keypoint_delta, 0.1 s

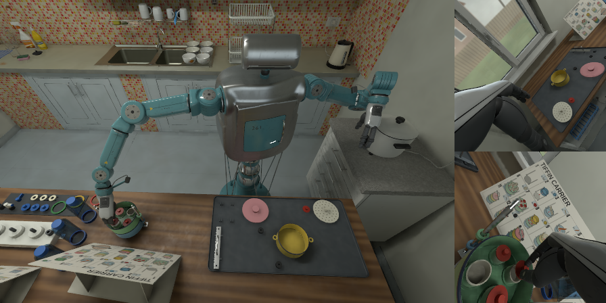R -508 865 378, -17 98 -7, 19 -4 -98, 2, tips 15 34 124, 16 57 125, 7 45 63. L 552 589 618, 0 100 0, 24 0 97, 96, tips 15 12 123, 21 -106 124, 4 -106 125. Base. Camera 991, 0 74 67, 100 0 0

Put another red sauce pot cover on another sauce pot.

R500505501501499495499499504t500505499i501496499m500499503 L500500500 B500500500
